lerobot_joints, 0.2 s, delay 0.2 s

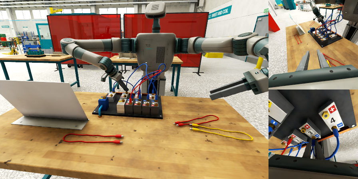R joints 96 66 -116 139 -69 60 107, 290 -206 948, -40 43 -81, -73 -68 0, 13. L joints 98 33 -113 43 -17 97 76, 703 235 1101, -31 -78 -55, -93 36 2, 34. Torso joints 733. Base. Camera 1271 -19 1327, -93 -12 -36, -13 99 0
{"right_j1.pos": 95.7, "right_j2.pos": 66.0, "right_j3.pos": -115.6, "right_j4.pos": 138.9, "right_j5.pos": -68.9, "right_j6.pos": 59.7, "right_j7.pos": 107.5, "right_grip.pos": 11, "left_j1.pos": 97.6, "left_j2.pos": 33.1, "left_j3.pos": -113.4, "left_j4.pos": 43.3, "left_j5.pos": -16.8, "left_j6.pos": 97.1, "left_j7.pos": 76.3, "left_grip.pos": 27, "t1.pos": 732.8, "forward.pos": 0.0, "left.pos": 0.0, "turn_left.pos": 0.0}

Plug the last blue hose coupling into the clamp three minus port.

{"right_j1.pos": 93.8, "right_j2.pos": 65.6, "right_j3.pos": -116.3, "right_j4.pos": 138.3, "right_j5.pos": -71.1, "right_j6.pos": 58.4, "right_j7.pos": 107.1, "right_grip.pos": 0, "left_j1.pos": 97.5, "left_j2.pos": 32.9, "left_j3.pos": -113.3, "left_j4.pos": 42.9, "left_j5.pos": -16.8, "left_j6.pos": 97.4, "left_j7.pos": 76.3, "left_grip.pos": 27, "t1.pos": 732.3, "forward.pos": 0.1, "left.pos": 0.0, "turn_left.pos": 0.0}
